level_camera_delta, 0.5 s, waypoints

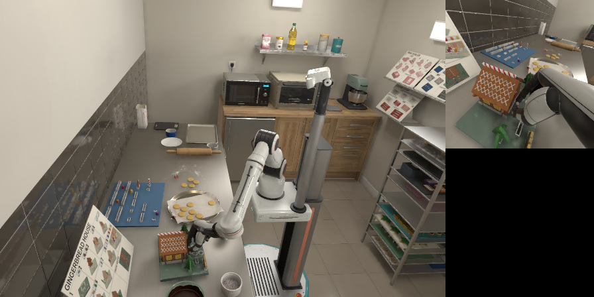R -84 1033 988, -42 90 -13, -35 -3 94, 4, tips 21 48 177, 22 85 179, 9 61 101, -14 57 91, -31 57 81. Base. Camera 1100, 3 46 89, 100 -6 0

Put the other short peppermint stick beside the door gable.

R518445521500500500499t500500500i500500500m499501505r500500502l501499503 B500500500
